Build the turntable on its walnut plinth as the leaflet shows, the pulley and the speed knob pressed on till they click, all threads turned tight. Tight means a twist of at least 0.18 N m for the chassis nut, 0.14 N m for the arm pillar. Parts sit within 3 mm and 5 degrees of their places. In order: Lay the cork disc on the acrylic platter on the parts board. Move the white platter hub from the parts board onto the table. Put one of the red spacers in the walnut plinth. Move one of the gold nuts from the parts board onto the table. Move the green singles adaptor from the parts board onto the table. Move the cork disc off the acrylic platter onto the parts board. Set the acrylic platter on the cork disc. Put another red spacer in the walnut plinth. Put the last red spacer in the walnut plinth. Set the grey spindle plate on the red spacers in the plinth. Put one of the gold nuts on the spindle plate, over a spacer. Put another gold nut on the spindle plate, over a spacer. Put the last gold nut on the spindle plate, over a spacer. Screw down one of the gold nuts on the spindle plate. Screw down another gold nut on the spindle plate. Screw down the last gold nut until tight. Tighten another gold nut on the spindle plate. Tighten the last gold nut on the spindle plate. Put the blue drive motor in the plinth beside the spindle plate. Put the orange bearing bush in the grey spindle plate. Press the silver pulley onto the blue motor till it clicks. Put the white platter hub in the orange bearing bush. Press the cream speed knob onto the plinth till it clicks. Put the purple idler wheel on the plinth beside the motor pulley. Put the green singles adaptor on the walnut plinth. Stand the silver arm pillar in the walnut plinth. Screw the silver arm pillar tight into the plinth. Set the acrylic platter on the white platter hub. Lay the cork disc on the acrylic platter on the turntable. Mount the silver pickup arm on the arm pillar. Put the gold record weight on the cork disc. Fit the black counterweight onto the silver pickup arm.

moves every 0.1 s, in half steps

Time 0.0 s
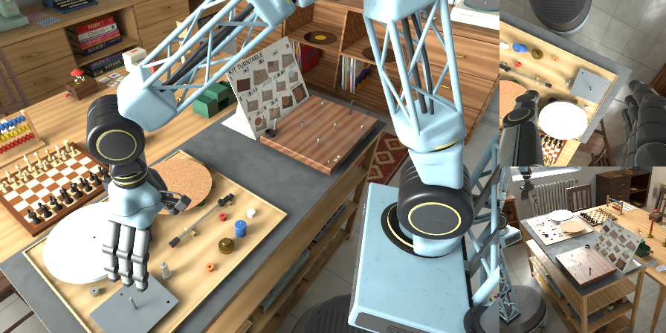C542 R447647358501600500467500406152t500408676i530590678m500590678r470590678e542519386

hold
R500498500t500503500i500497500m500497500r500497500
R500494500t500507500i500493500m500493500r500493500
Rt500510500i500490500m500490500r500490500
Rt500510499i500490499m500490499r500490499
Rt500509499i500490499m500490499r500490499
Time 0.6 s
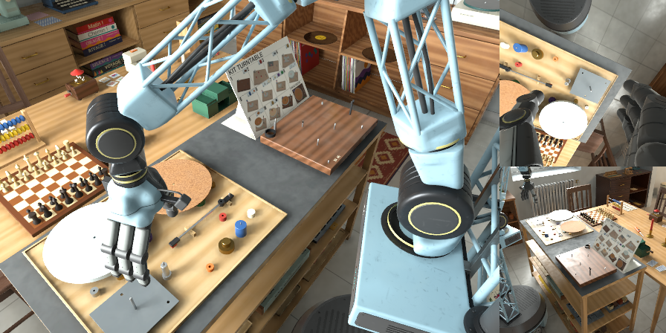C542 R447646358501600500467500406138t500418676i530579678m500579678r470579678e542519386

Rt500507500i500490500m500490500r500490500
Rt500507500i500490500m500490500r500490500
Rt500507500i500489500m500489500r500489500
Rt500507500i500489500m500489500r500489500 B504500500
Rt500508499i500489500m500489500r500489500 B513500500
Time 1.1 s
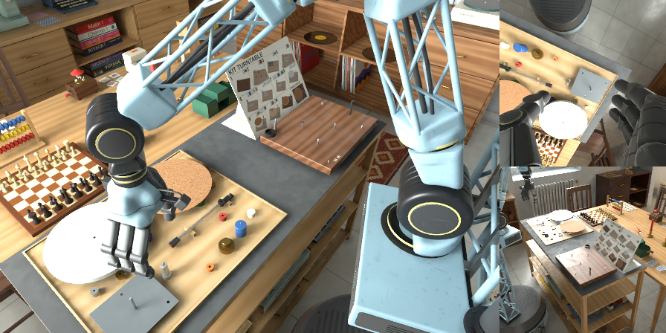C542 R447646358500600500467500406111t500428676i530563678m500563678r470563678e542519386

Rt500508499i500489500m500489500r500489500 B521500500
Rt500509499i500489500m500489500r500489500 B520500500
Rt500509500i500488500m500488500r500488500 B511500500
Rt500510500i500488500m500488500r500488500
Rt500511500i500488500m500488500r500488500
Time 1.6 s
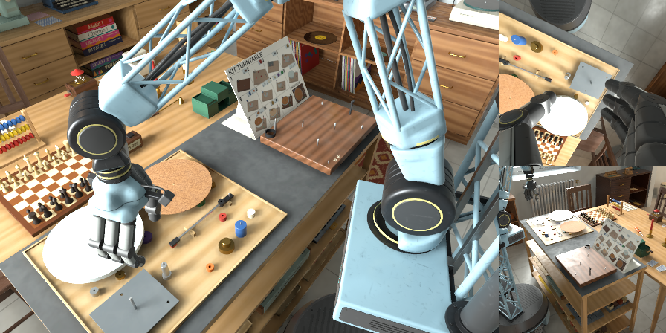C542 R440646361501600500467500406085t500439676i530548678m500548678r470548678e535519389

Rt500510500i500488500m500488500r500488500
Rt500510500i500488500m500488500r500488500
Rt500511500i500490500m500490500r500490500
Rt500512500i500495500m500495500r500495500
Rt500512500i500497500m500497500r500497500
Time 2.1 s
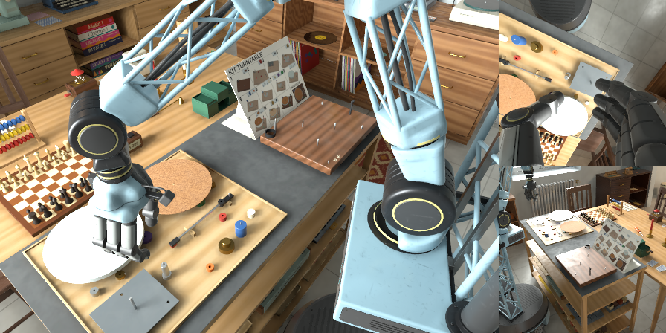C542 R440646361501600500467500406053t500454676i530531678m500531678r470531678e535519389

Rt500512500
Rt500501500
Rt500505498i500496499m500496499r500496499
Rt500501500i500499500m500499500r500499500
R500494500t500504500
R500482500t500503501e500482500
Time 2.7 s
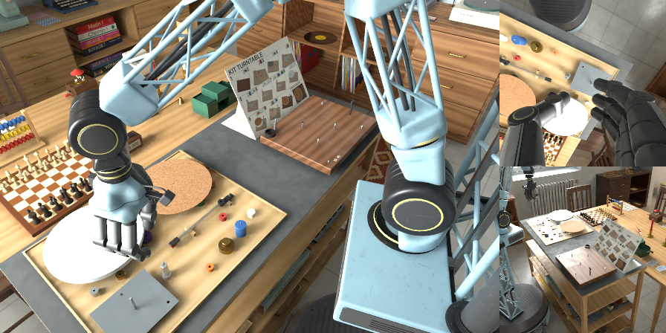C542 R440646361501600500467500406039t500465675i530527678m500527678r470527678e535518389

R500470500t500504500i500501500m500501500r500501500e498468501
R500470500t500505499i500498500m500498500r500498500e497466500
R501484502t500501500i500501500m500501500r500501500e498482501
Rt500501500
hold
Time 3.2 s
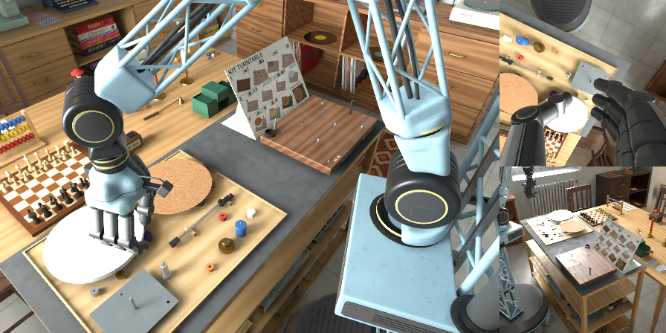C542 R440641361501600500467500406036t500469675i530528678m500528678r470528678e535513389

hold
hold
R492500509495520507500
R482500519493538513500
R481498525490546516500
R481500525490548516500
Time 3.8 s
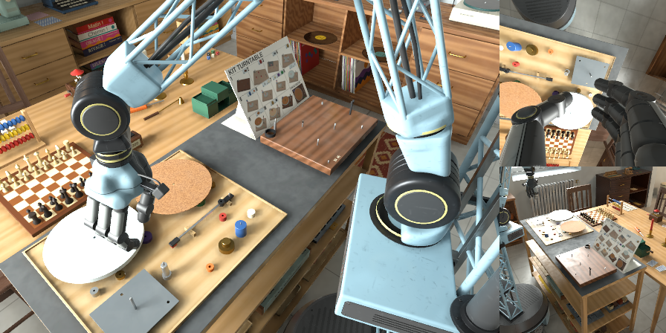C542 R437641364493600496447493415036t500470675i530529678m500529678r470529678e538512389

R480500526490548516500
R481500528488546517500
R481498528486544518500
R482498529488544520500
R482500532487544523500
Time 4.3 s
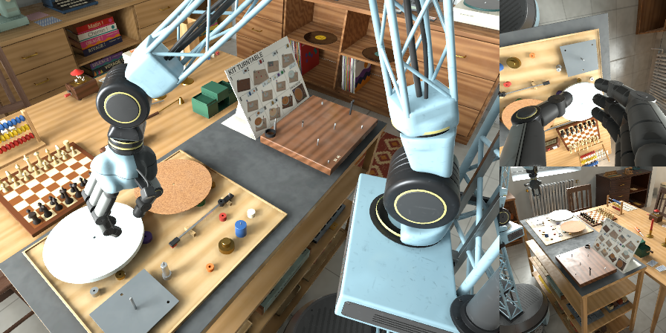C542 R431641371475596492419475447036t500470675i530529678m500529678r470529678e544509388

R481502538487542526500
R480502549490534533500
R480502559495528539500
R487502564500522546500
R493502569503518549500
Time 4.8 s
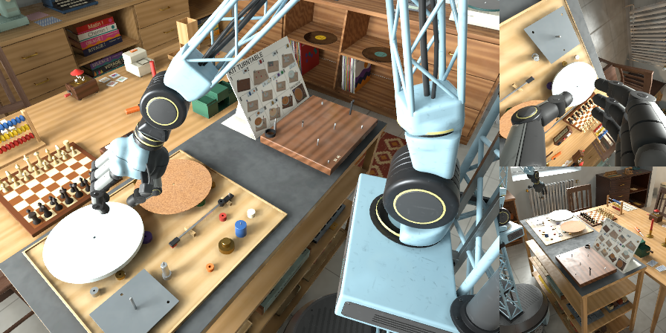C542 R425641385445583497420446475036t500470675i530529678m500529678r470529678e550507387

R506502569504516548500
R514504570505518545500
R515512552503522533500
R512524534501526517500
R507532522499528508500
